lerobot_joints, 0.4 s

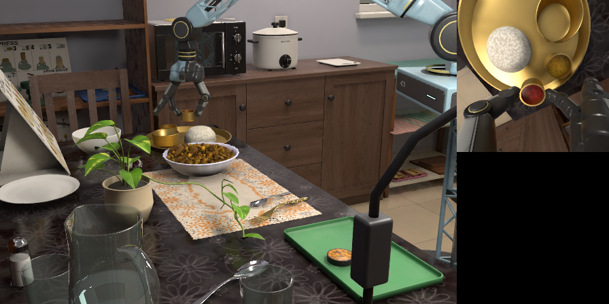R joints 20 54 -4 73 4 51 -12, 827 -313 88, 2 0 -100, 98 -22 2, 45, tips 0 -36 176, 30 105 172, 0 32 178, -30 109 169. Torso joints 476. Base. Camera 782 1501 500, -5 -95 -30, -100 6 -1
{"j1.pos": 20.1, "j2.pos": 54.4, "j3.pos": -3.8, "j4.pos": 73.2, "j5.pos": 4.3, "j6.pos": 51.2, "j7.pos": -12.4, "grip.pos": 29, "thumb_x.pos": 0.0, "thumb_y.pos": -35.7, "thumb_z.pos": 176.0, "index_x.pos": 30.3, "index_y.pos": 104.9, "index_z.pos": 172.2, "middle_x.pos": 0.0, "middle_y.pos": 32.4, "middle_z.pos": 177.9, "ring_x.pos": -30.3, "ring_y.pos": 109.4, "ring_z.pos": 169.3, "t1.pos": 476.4, "forward.pos": 0.0, "left.pos": 0.0, "turn_left.pos": 0.0}

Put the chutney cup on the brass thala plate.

{"j1.pos": 19.9, "j2.pos": 56.4, "j3.pos": -3.7, "j4.pos": 72.7, "j5.pos": 4.3, "j6.pos": 49.8, "j7.pos": -12.2, "grip.pos": 20, "thumb_x.pos": 0.0, "thumb_y.pos": -31.2, "thumb_z.pos": 175.2, "index_x.pos": 30.3, "index_y.pos": 110.8, "index_z.pos": 167.7, "middle_x.pos": 0.0, "middle_y.pos": 24.9, "middle_z.pos": 176.4, "ring_x.pos": -30.3, "ring_y.pos": 110.9, "ring_z.pos": 168.3, "t1.pos": 476.4, "forward.pos": 0.1, "left.pos": 0.0, "turn_left.pos": 0.0}
